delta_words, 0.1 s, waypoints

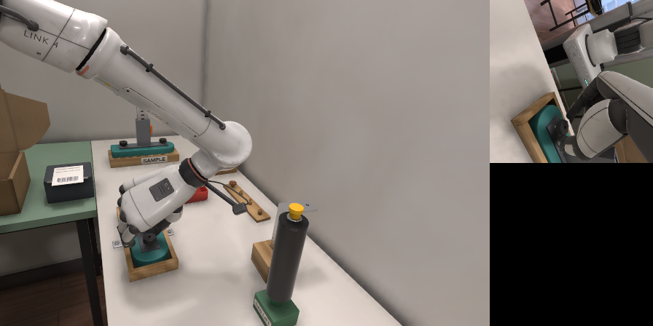R -191 430 510, -36 86 37, -71 0 -70, 20, tips 20 32 177, 22 89 179, 9 57 100, -14 60 80, -30 59 73. Base. Camera 494, 4 40 91, 99 -10 0

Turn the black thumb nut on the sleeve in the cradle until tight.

R right 25 near 15 tipaway 0 close 3t501503499i500499499m500499502r499500500l500500500 B500500500
